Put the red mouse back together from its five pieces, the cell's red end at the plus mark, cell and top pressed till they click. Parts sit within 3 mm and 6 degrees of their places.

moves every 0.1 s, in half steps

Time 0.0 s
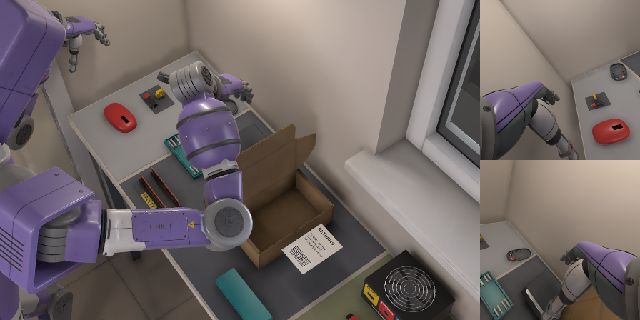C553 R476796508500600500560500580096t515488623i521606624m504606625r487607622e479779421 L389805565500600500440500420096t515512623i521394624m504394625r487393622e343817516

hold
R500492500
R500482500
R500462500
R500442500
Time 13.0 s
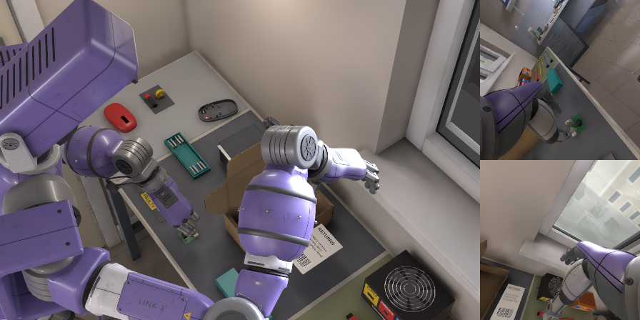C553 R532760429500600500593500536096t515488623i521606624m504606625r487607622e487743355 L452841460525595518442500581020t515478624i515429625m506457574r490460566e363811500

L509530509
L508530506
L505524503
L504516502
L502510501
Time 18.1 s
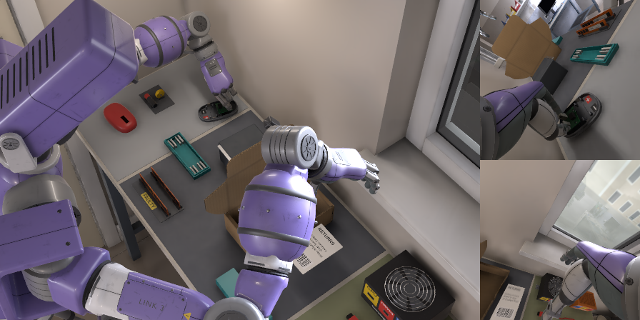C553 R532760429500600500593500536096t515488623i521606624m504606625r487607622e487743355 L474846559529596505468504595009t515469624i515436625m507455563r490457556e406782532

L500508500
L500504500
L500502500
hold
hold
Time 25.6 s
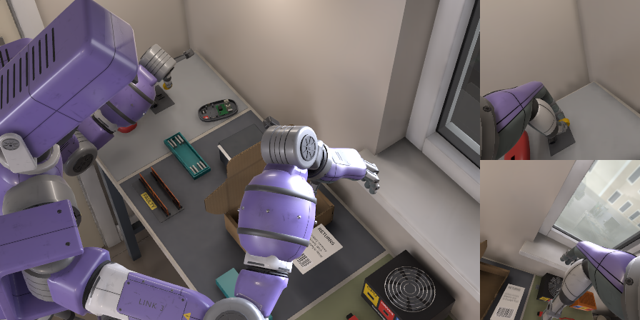C553 R532760429500600500593500536096t515488623i521606624m504606625r487607622e487743355 L436836569517598511553500416000t515465624i516446625m506456568r490460560e387815496

L601496473500518500500
L607500471500520500500e555488506
L606500473501520498500m500500497r500499498e546482521
L598500475501518498500e544480520
L590500476500516500500e548480511
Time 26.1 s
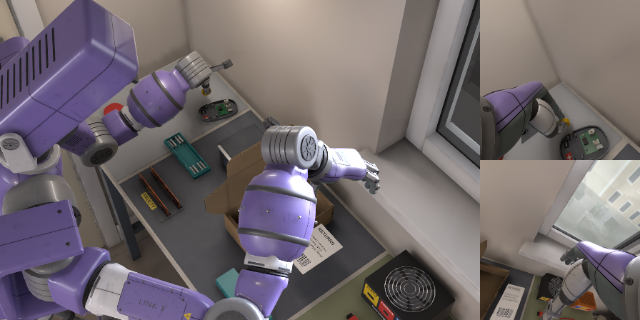C553 R532760429500600500593500536096t515488623i521606624m504606625r487607622e487743355 L463836562519598509539501408000t515465624i516446625m506456564r490458556e400811499

L570506482498512499500m500499499r500499499
L549512487499508497500
L524514492501504498500
L508514497500502500500e496500507
L500510500e493500510
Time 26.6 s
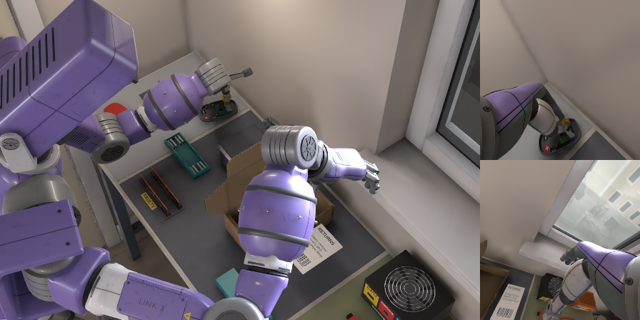C553 R532760429500600500593500536096t515488623i521606624m504606625r487607622e487743355 L474838559519598507533501405000t515465624i516446625m506455563r490457555e406808499

L499506502
hold
L500502500
hold
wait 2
L500506500500496500500
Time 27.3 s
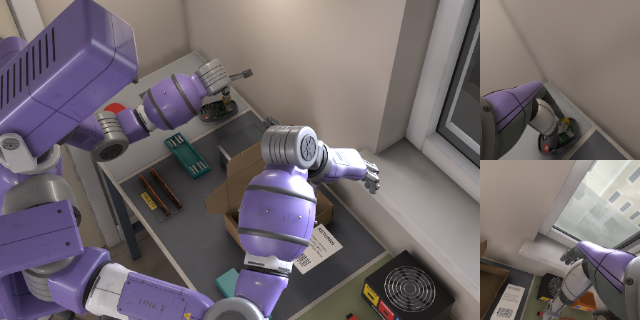C553 R532760429500600500593500536096t515488623i521606624m504606625r487607622e487743355 L474839559519598507532500405000t515465624i516446625m506455563r490457555e406808500

L500512500500492500500
L500516500500490500500
L497516501502490501500e502496505
L497512501502492501500
L499508502
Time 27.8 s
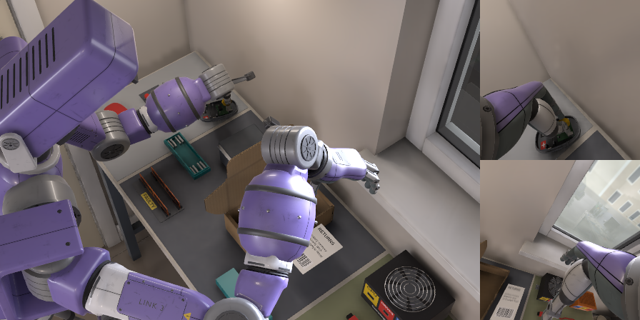C553 R532760429500600500593500536096t515488623i521606624m504606625r487607622e487743354 L474842559518598509539501408000t515465624i516446625m506455563r490457555e407808500

hold
Lt503485495i502513495
hold
hold
L500502500t502493498i501507498
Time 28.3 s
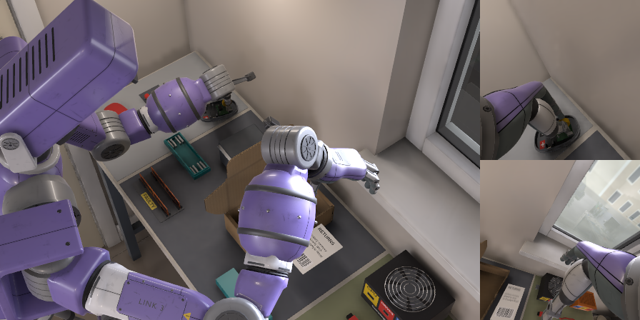C553 R532760429500600500593500536096t515488623i521606624m504606625r487607622e487743354 L474843559518598509540501408000t515465624i516446626m506455563r490457555e407808500

Lt500501500i500501500
Li500499500
Lt500502500
L498492499t500502500i500498499
L498482499t500503500i500498500
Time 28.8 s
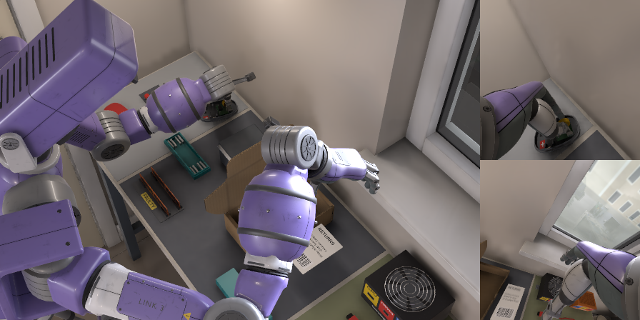C553 R532760429500600500593500536096t515488623i521606624m504606625r487607622e487743354 L474843559518598509540501408002t515467624i516444626m506455563r490457555e407808500

L499472502500506500500t500505500i499492500m500502503r500502504
L498470504498514499500t500503500i499493500m500502505r500501505
L492480507498530499500t501500500m500501507r500501505
L488492510498546499500t500498500m500500504r500501506
L484498514497562501500t500499500m500500502r500501505
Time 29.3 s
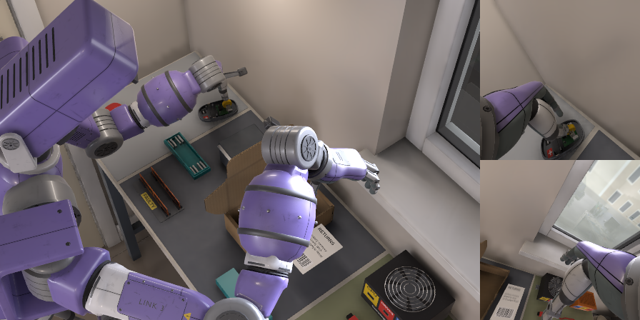C553 R532760429500600500593500536096t515488623i521606624m504606625r487607622e487743354 L473838560520598505525500403008t515471624i515437625m506457569r490459561e401809503

L481498515497576501500m500500502r500501504e415496549
L478500516497582501500e408486557
L479500514498580499500m500500502e417476557
L478498513498582499500m500500502
L478498513497582501500m500500502
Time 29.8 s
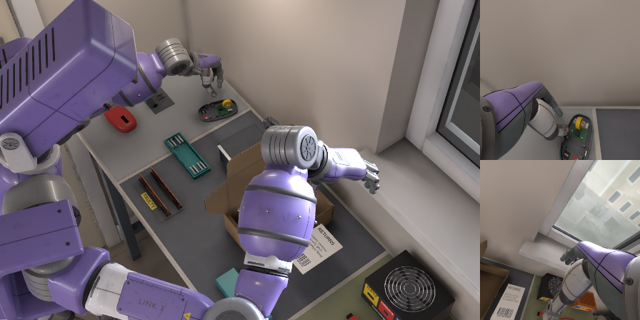C553 R532760429500600500593500536096t515488623i521606624m504606625r487607622e487743354 L467837563516598489452498412008t515470624i515436625m507457572r490460566e380804517

L476500512497582501500m500500502
L476500512497582501500m500499502
L475500510497580501500
L475500510499582502500e507460539
L473500509499582502500e527466531
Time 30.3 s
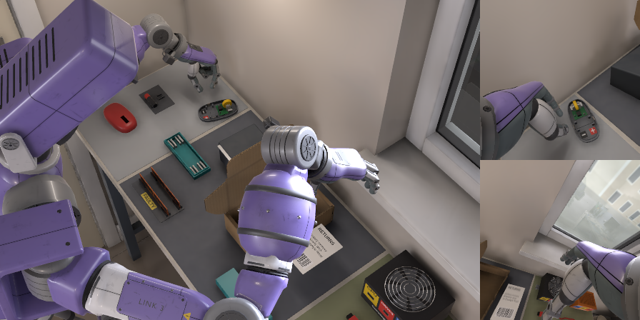C553 R532760429500600500593500536096t515488623i521606624m504606625r487607622e487744354 L461837565504598481408496461008t515470624i515436625m507457574r490460566e373792530

L472500506499582502500e540470527
L471500503501582503500
L470500503501582503500
L470498503501582503500
L469500500501584503500
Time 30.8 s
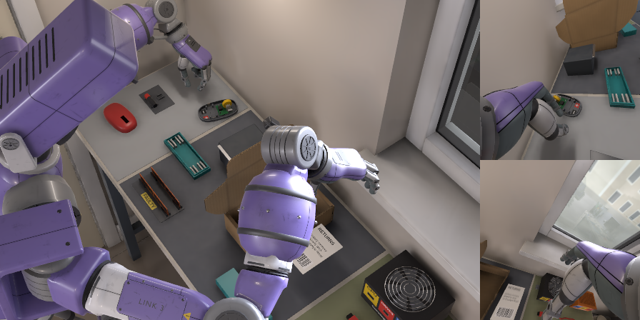C553 R532760429500600500593500536096t515488623i521606624m504606625r487607622e487743355 L453837567488598484406494534008t515470624i515436625m507456574r490460566e385784536

L468500497504582502500
L465500498504580502500
L462500496504582502500
L462500496502582501500
L460500495502582501500
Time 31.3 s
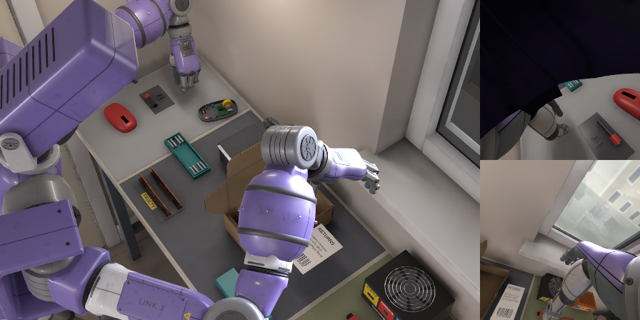C553 R532760429500600500593500536096t515488623i521606624m504606625r487607622e487743355 L443837566481598499454492588008t515470624i515436625m507456574r490460566e397777538

L458500494504584502500
L457500496504582502500e480494508
L455500495502582501500e464480518
L453500492503582499500e452472525
L451500491501582498500e445466524
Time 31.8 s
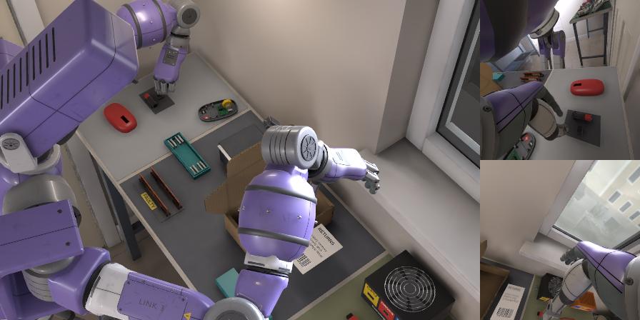C553 R532760429500600500593500536096t515488623i521606624m504606625r487607622e487743355 L431837566487598516534489593008t515470624i515436625m507456574r490460566e390773542

L453502492500576500500e448470519
L456502494500568500500e453476514
L467502494500554500500
L477502497500536500500
L487504498500518500500
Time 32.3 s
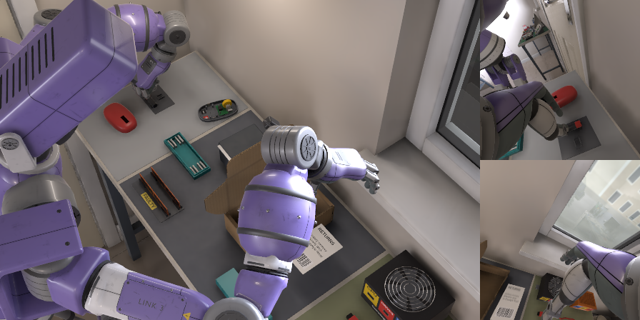C553 R532760429500600500593500536096t515488623i521606624m504606625r487607622e487743354 L421838564498598521578488562008t515470624i515436625m507456575r490460566e379768545

L496506498
hold
L502502501500500500500
hold
hold
hold
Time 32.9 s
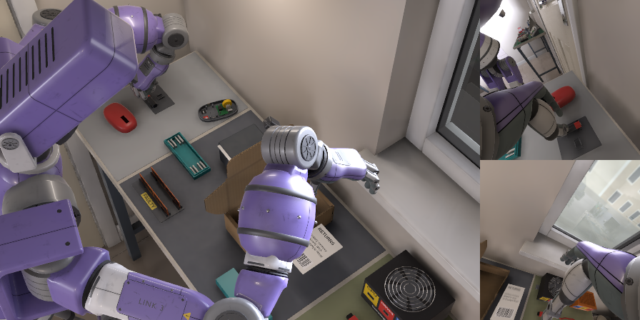C553 R532760429500600500593500536096t515488623i521606624m504606625r487607622e487743354 L421839564499598521580488559008t515470624i515436625m507456574r490460566e379768545

Le497510496
Le495522493
Le495528488
Le497528487
Le498528486
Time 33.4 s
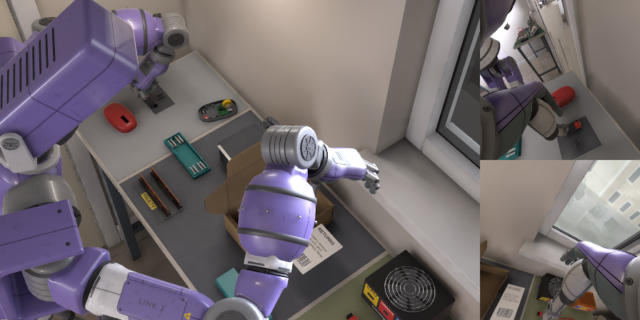C553 R532760429500600500593500536096t515488623i521606624m504606625r487607622e487743355 L421838564499598521580488559008t515470624i515436625m507456574r490460566e378773543

L498502499500500500500
hold
hold
L500502500
L502506501
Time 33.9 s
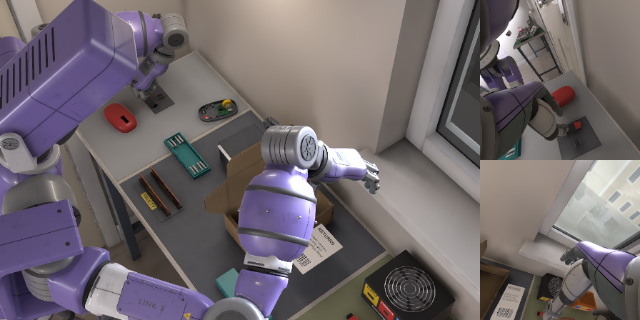C553 R532760429500600500593500536096t515488623i521606624m504606625r487607622e487743355 L421839564499598521580488559008t515470624i515436625m507456575r490460566e378775542

L501514503
L500524504500502500500e506500501
L499530506e510496503
L500530509e511498501
L501528507e510502498
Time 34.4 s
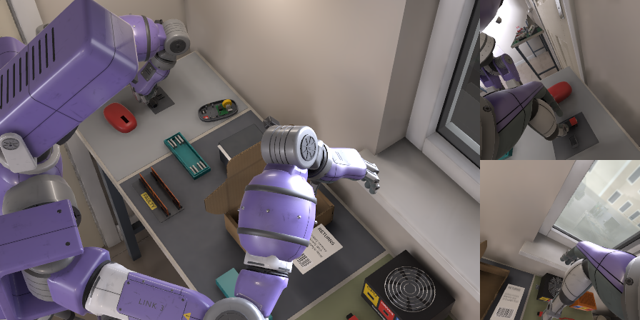C553 R532760429500600500593500536096t515488623i521606624m504606625r487607622e487743354 L421845566499598521580488559008t515470624i515436625m507456575r490460566e380775542

L500524504
L500518504
L501512503
L500508500
L500504500
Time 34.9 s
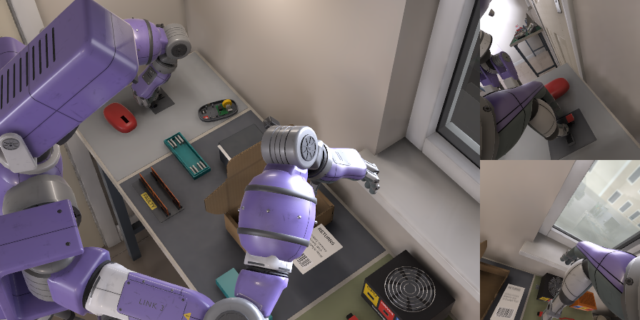C553 R532760429500600500593500536096t515488623i521606624m504606625r487607622e487743355 L421849566499598521580488559008t515470624i515436625m507456574r490460566e382776541

hold
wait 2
L500502500t500496500i500505500
L500504500
L500504500t500496500i501505500
Lt500496500i501505500
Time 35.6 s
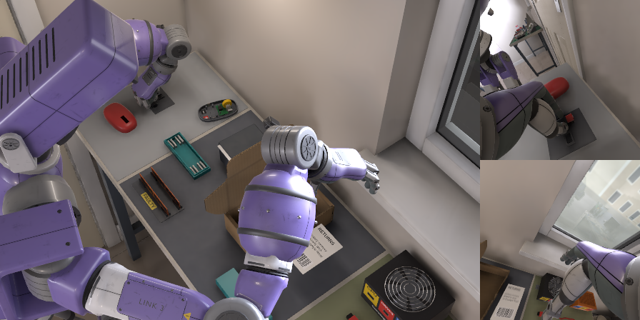C553 R532760429500600500593500536096t515488623i521606624m504606625r487607622e487743355 L421850566499598521580488558003t515467624i516440626m507456575r490460566e382777541

Lt500498499i500503499
Lt501492497i501509496m500500498r500500498
Lt501486495i502515494m500500497r500500497
Lt502484495i503516494m500500497r500500497
L500490500m500500497r500500497
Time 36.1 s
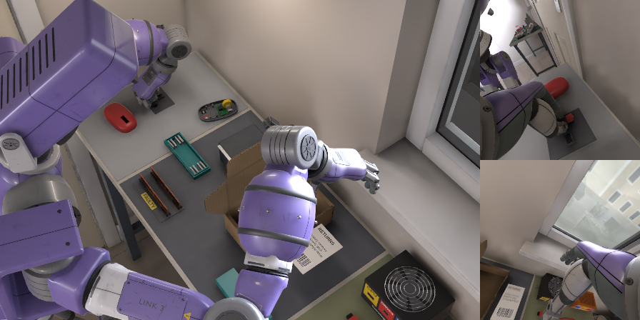C553 R532760429500600500593500536096t515488623i521606624m504606625r487607622e487743355 L421850566499598521580488558000t515465624i516443625m507456572r490460563e382777541

L503476499m500500497r500500497e495482509
L513458493500494500500m500500497r500500497e502470514
L529446483499482502500m500500497r500500497e515466514
L555452467496464503500e542478506
L579468455496448503500m500500497r500499498e565494495
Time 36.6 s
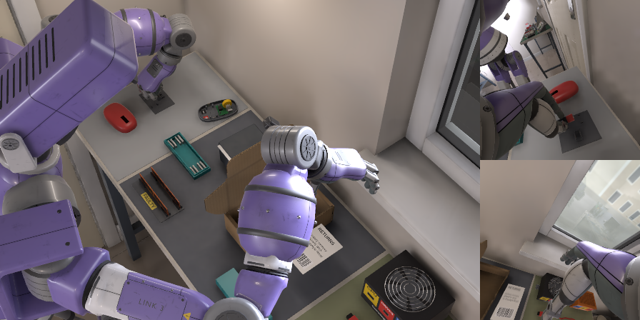C553 R532760429500600500593500536096t515488623i521606624m504606625r487607622e487743355 L425841564497598521575488565000t515465624i517443625m507456568r490460559e385771543

L597484446496432503500e580506484
L602496444495422502500m500500497r500499499e582514476
L598500449495420502500e569516474
L591500454495418502500m500499498r500499499
L582500463494416499500
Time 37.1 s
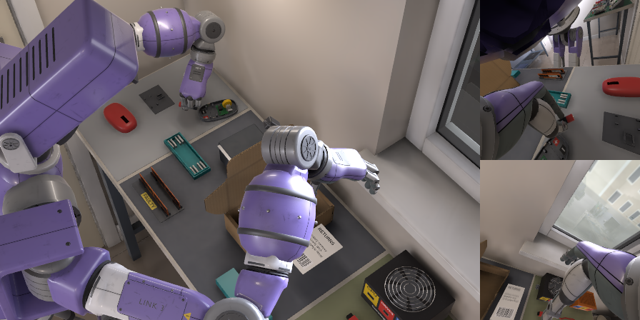C553 R532761429500600500593500536096t515488623i521606624m504606625r487607622e487744355 L452838549483598508513494599000t515465624i517443625m507456564r490458557e404774538

L571498471495418497500
L557500480495418497500
L547502486495418497500
L536502496496418496500
L528500503496416496500
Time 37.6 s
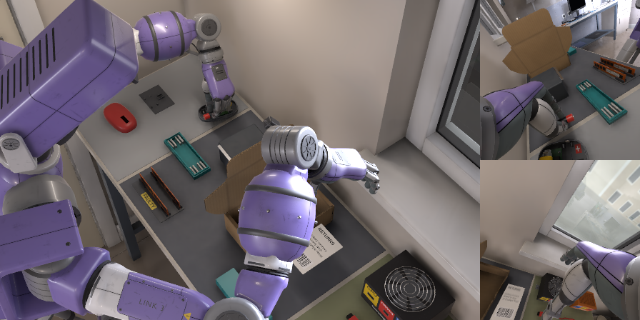C553 R532760429500600500593500536096t515488623i521606624m504606625r487607622e487743355 L467838543485598490442499581001t515465624i517443625m507455563r490458556e399778537

L517500511496418494500
L508500515496418494500
L497500523499418493500
L487500529501418494500
L477500536501418494500
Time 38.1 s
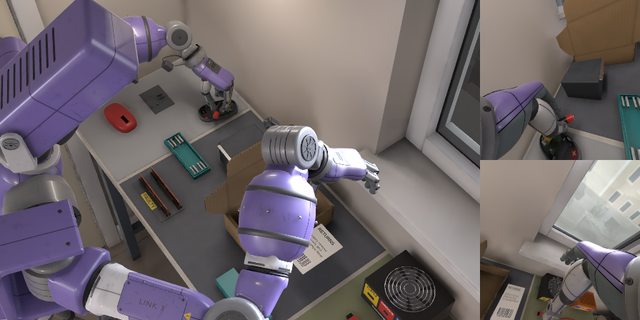C553 R532760429500600500593500536096t515488623i521606624m504606625r487607622e487744355 L469838547500598482402504520001t515465624i517443625m507455563r490458556e378778540

L474500538501424494500
L474500534501438494500
L477502527500452496500t503485494r499499499
L485510517499470497500
L491518509499486497500
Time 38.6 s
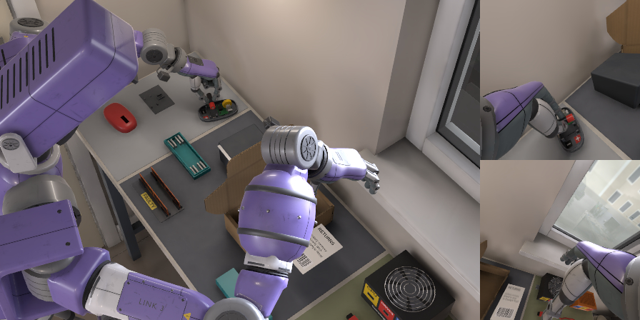C553 R532760429500600500593500536096t515488623i521606624m504606625r487607622e487743355 L464839555513598486405508470001t516464624i517443625m507455563r489457556e365771542

L496520503
L500518500500498500500
L500516500
L500510500
L500504500
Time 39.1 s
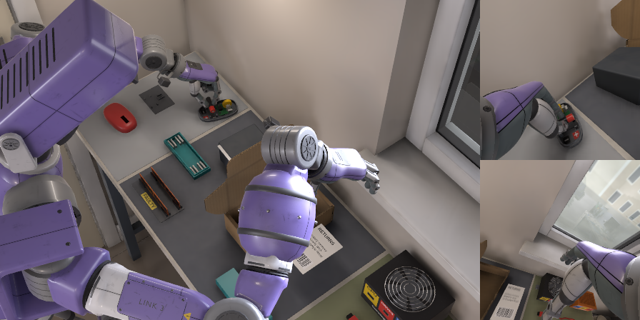C553 R532760429500600500593500536096t515488623i521606624m504606625r487607622e487743355 L463843556514598486406508468000t516464623i517443625m507455563r489457555e365774541

hold
hold
hold
L502504501502500501500
L502508501502498501500
L502514501502496501500
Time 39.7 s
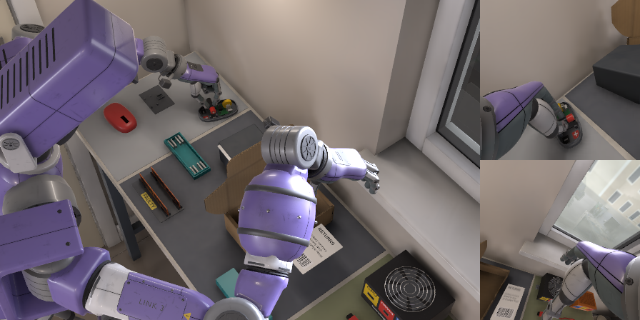C553 R532760429500600500593500536096t515488623i521606624m504606625r487607622e487743355 L464844556513598487406508467000t516464623i517443625m507455563r489457555e365774541

L502518501504496500500
L500518500
L500514500502498501500
L499508502
L500506500
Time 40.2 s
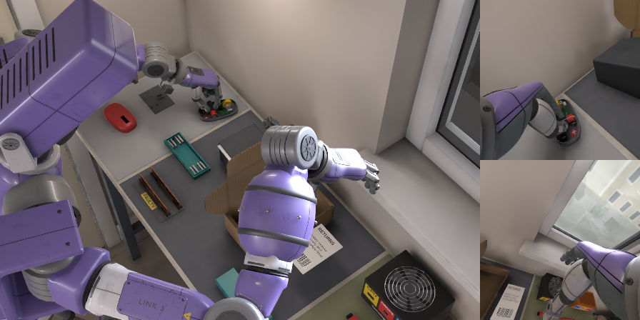C553 R532760429500600500593500536096t515488623i521606624m504606625r487607622e487743355 L464847556513599489407509465001t516464623i517443625m507455563r489457555e366777539

hold
hold
hold
hold
L500506500t503476491i504523489r500500501
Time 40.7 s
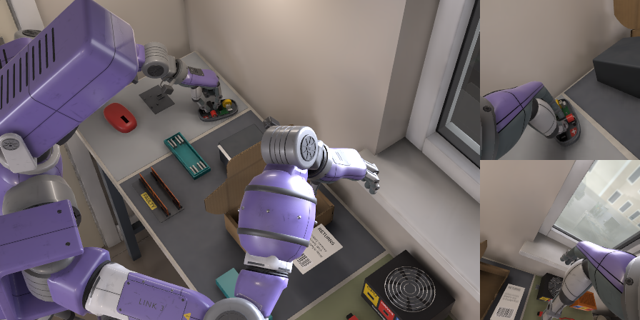C553 R532760429500600500593500536096t515488623i521606624m504606625r487607622e487743355 L464848556513599489407509465000t516464623i517443625m507455563r489457555e366777539

L500510500t504468485i506531483
L500514500t504468484
L500516500t504467484i507531483
L500518500
L500518500
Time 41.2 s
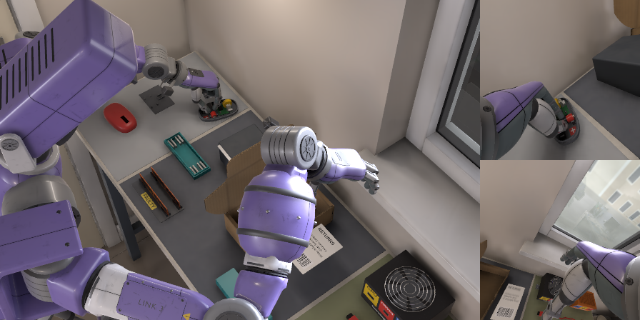C553 R532760429500600500593500536096t515488623i521606624m504606625r487607622e487744355 L464849556513598489407509465000t516464624i516444625m507455563r489457556e366778539

Lt504469485i506529484
L500516500
L500518500
hold
hold
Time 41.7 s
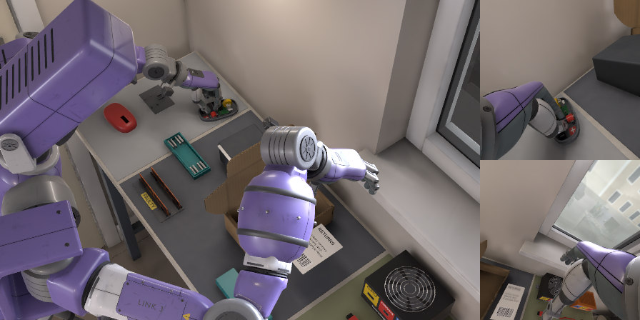C553 R532760429500600500593500536096t515488623i521606624m504606625r487607622e487743355 L464849556514598489407509465000t516464624i516444625m507455563r489457556e367778539

hold
hold
hold
hold
hold
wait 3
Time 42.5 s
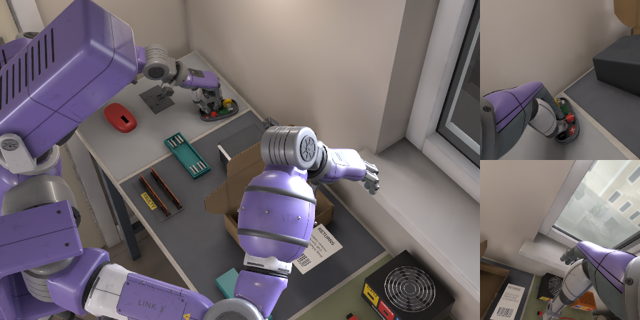C553 R532760429500600500593500536096t515488623i521606624m504606625r487607622e487744355 L464849556514598489407509465000t516464624i516444625m507455563r489457556e367779539

hold
hold
hold
hold
hold
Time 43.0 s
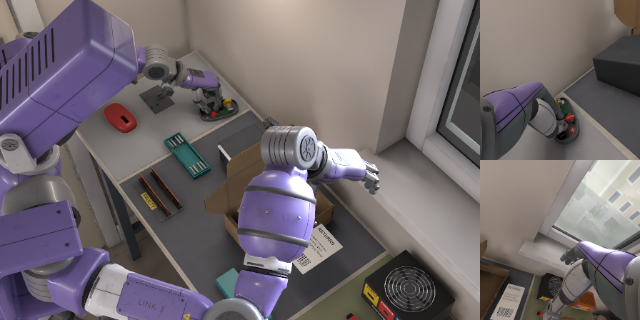C553 R532760429500600500593500536096t515488623i521606624m504606625r487607622e487743355 L464849556514598489407509465000t516464623i516444625m507455563r489457556e367779539

hold
hold
hold
hold
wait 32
Lt503469485i506530484
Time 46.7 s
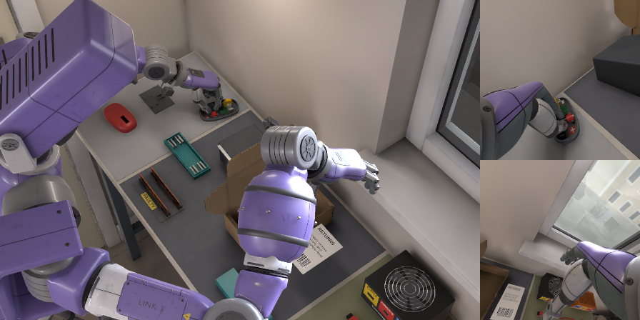C553 R532760429500600500593500536096t515488623i521606624m504606625r487607622e487743355 L464849556514598489407509465000t516464623i516444625m507455563r489457556e367779539

hold
hold
hold
hold
hold
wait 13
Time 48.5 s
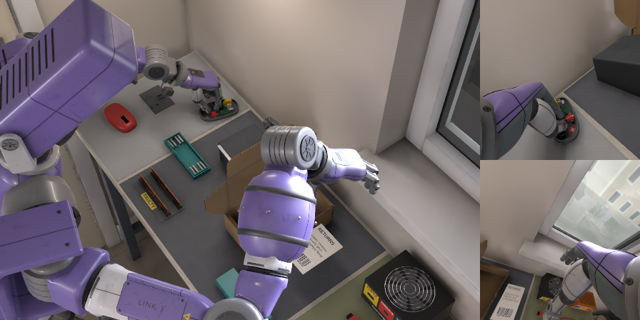C553 R532760429500600500593500536096t515488623i521606624m504606625r487607622e487743355 L464849556514598489407509465000t516464623i516443625m507455563r489457556e367779539

L496508500t502476490i505524489
L496502498t500492497i501509497
L496502498t500501500i500499500
L497500501t500502500
L497492501t500502500i500499499
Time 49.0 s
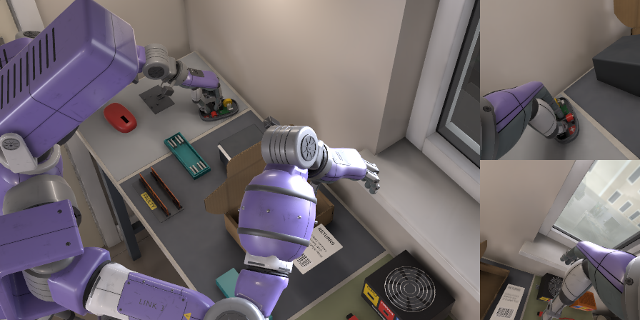C553 R532760429500600500593500536096t515488623i521606624m504606625r487607622e487743355 L464849556513599489407508465002t516466623i516441625m507455563r489457556e366778539

L498478499t500502500i500499499
L501458498500498500500t500505500i499495500m500500502r500501501
L503446495501494503500t500511501i499489501m500499504r500501505
L505450485507484508500t500515501i500485501m500501506r501503506
L508470475513470513500t500518501i500482500m499501503r501502507
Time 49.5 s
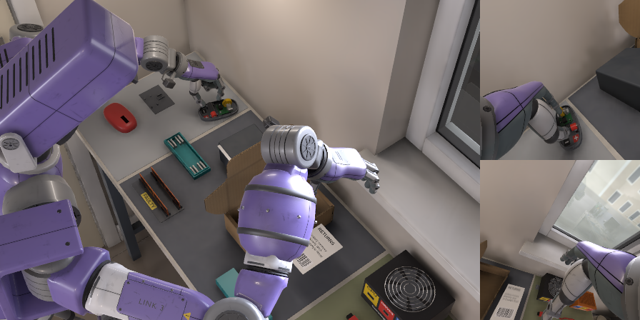C553 R532760429500600500593500536096t515488623i521606624m504606625r487607622e487743355 L464839555511599492408507460018t515476624i515430626m507455567r490459561e364774541

L513486471515458519500t500518500i500482500m499502506
L515494470517454520500t500516500i500485500m500501505r500500503
L513498475513464518500i500491500
L509498482509476513500m500500502
L505500491
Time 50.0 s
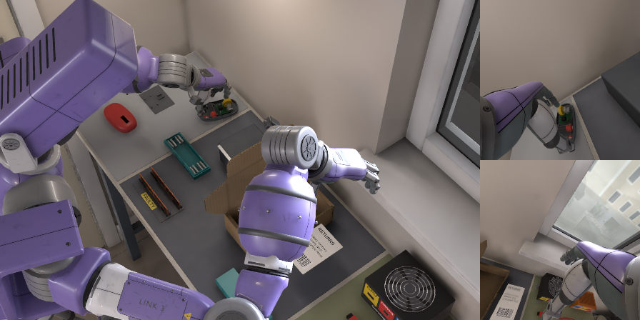C553 R532760429500600500593500536096t515488623i521606624m504606625r487607622e487743355 L466836549497600505425501434049t515497625i515409626m506457574r490460566e374786535

L500502496501496503500
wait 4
L500502500
hold
hold
hold
Le498512490
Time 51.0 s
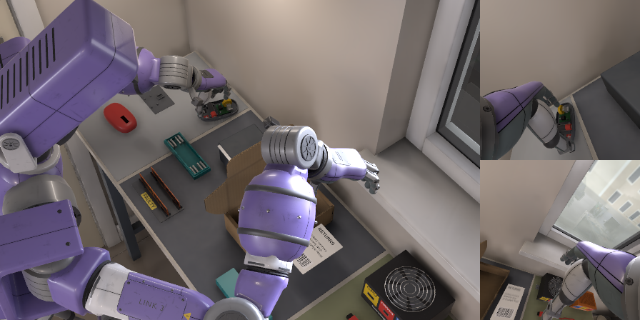C553 R532760429500600500593500536096t515488623i521606624m504606625r487607622e487743355 L466837548495600505426500432049t515498624i515409626m506457574r490460566e375786535

Le499536470
Le501554453
L500502500e506560445
Le510560440
Le516558434
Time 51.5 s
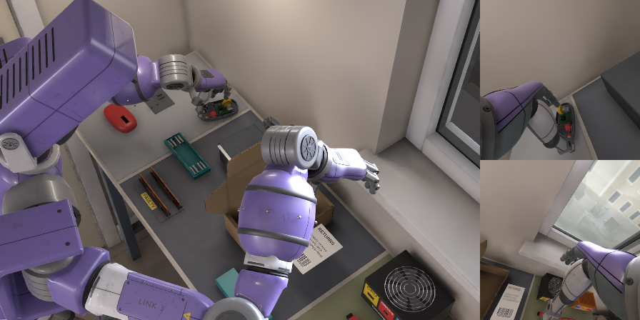C553 R532760429500600500593500536096t515488623i521606624m504606625r487607622e487743354 L467837548496600505426500432049t515498624i515409626m506457574r490460566e376799523

Le521554432
Le527548429
Le534544425
Le538536425
Le530526446
